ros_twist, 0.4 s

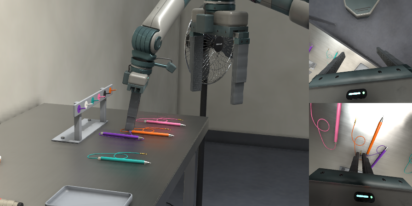R 544 -566 17, 14 -11 -98, 59 81 0, 13. L 595 -97 216, 0 0 -100, 0 100 0, 128. Camera 1235 735 434, -50 -84 -23, -86 51 2

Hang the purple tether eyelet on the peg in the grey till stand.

right_twist: {linear: {x: 0.001, y: -0.002, z: -0.011}, angular: {x: 0.00, y: 0.00, z: 0.00}}
right_gripper: {position: 0.013}
left_twist: {linear: {x: 0.000, y: 0.000, z: 0.000}, angular: {x: 0.00, y: 0.00, z: 0.00}}
left_gripper: {position: 0.128}
